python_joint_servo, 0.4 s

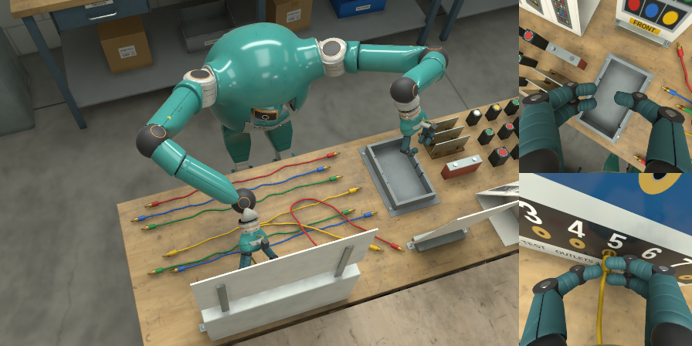R joints 136 69 -115 101 -128 46 -26, 709 -224 970, 80 -2 -61, 21 -93 29, 3, tips 0 -13 129, 12 7 129, -12 8 126. L joints 113 85 -50 110 -96 115 -20, 508 345 1094, 35 31 -88, 42 -89 -15, 22, tips 0 20 130, 12 -19 131, -12 -19 131. Torso joints 386. Base. Camera 1146 -378 2390, -47 16 -87, 31 95 0
right.servo_j([2.370, 1.208, -2.001, 1.764, -2.233, 0.807, -0.449])
right.gripper.move(0.003)
right.move_thumb(0.000, -0.013, 0.129)
right.move_index(0.012, 0.007, 0.129)
right.move_middle(-0.012, 0.008, 0.126)
left.servo_j([1.970, 1.480, -0.865, 1.919, -1.682, 2.011, -0.355])
left.gripper.move(0.022)
left.move_thumb(0.000, 0.020, 0.130)
left.move_index(0.012, -0.019, 0.131)
left.move_middle(-0.012, -0.019, 0.131)
torso.move(0.386)
base.move(0.000, 0.000, 0.000)

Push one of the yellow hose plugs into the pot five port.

right.servo_j([2.369, 1.218, -1.996, 1.777, -2.246, 0.812, -0.443])
right.gripper.move(0.019)
right.move_thumb(0.000, -0.018, 0.130)
right.move_index(0.012, 0.017, 0.131)
right.move_middle(-0.012, 0.018, 0.131)
left.servo_j([1.970, 1.479, -0.866, 1.917, -1.683, 2.011, -0.356])
left.move_index(0.012, -0.019, 0.130)
left.move_middle(-0.012, -0.020, 0.130)
